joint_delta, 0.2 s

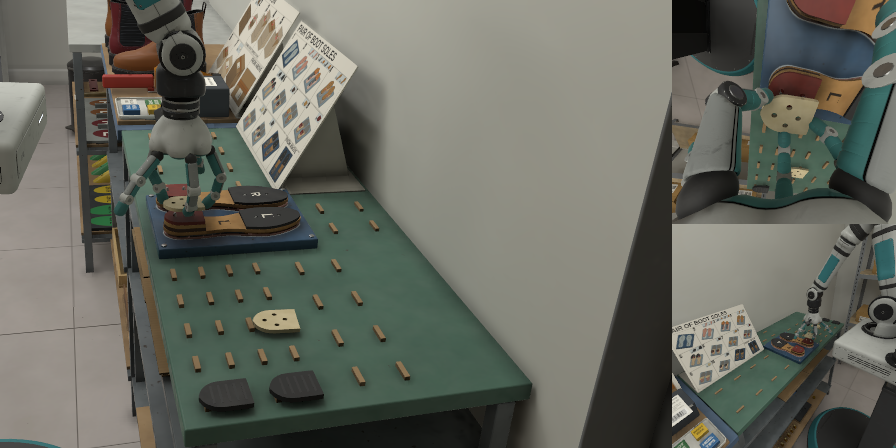R joints -4 11 140 -1 29 39, 398 20 89, 0 -1 -100, 82 -57 1, 55, tips 0 -34 147, 112 -36 129, 26 33 147, -18 25 147, -112 -37 129. Torso joints 719. Base. Camera 393 -1233 641, 19 89 -42, 98 -18 8

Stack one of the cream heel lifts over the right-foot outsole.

R411503497511500579485t500511496i500500500m494494497r508490495l500500500 B500500500
